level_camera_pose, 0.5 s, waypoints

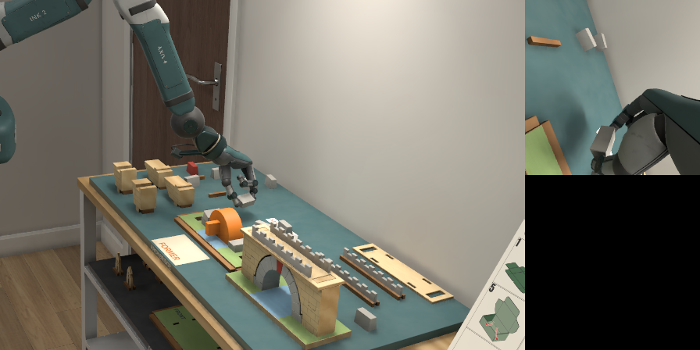R 5 656 1612, 33 91 -27, 71 -5 70, 22, tips 15 21 124, 16 72 125, 6 43 68. Base. Camera 732, 2 35 94, 100 -7 0
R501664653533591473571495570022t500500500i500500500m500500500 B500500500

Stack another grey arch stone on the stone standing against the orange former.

R486658638519595477584496554007t501504499i500496499m500500501
